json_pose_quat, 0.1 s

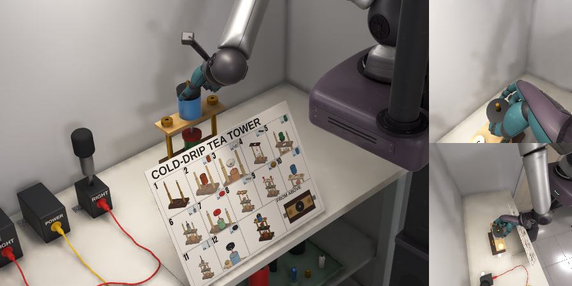R 512 148 323, 59 27 -76, 42 -91 0, 35, tips 15 12 125, 16 79 125, 6 45 63, -10 42 56, -22 42 51. Base. Camera -546 1045 1170, 60 -55 -59, -70 -71 -5
{"arm": {"position": [0.512, 0.148, 0.323], "rotation": [0.074, -0.916, -0.201, -0.340], "gripper": 0.035, "thumb": [0.015, 0.012, 0.125], "index": [0.016, 0.079, 0.125], "middle": [0.006, 0.045, 0.063], "ring": [-0.010, 0.042, 0.056], "little": [-0.022, 0.042, 0.051]}, "base": [0.000, 0.000, 0.000]}

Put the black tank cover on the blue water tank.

{"arm": {"position": [0.511, 0.148, 0.316], "gripper": 0.020, "thumb": [0.016, 0.024, 0.124], "index": [0.016, 0.067, 0.124], "ring": [-0.010, 0.041, 0.056], "little": [-0.021, 0.041, 0.052]}}
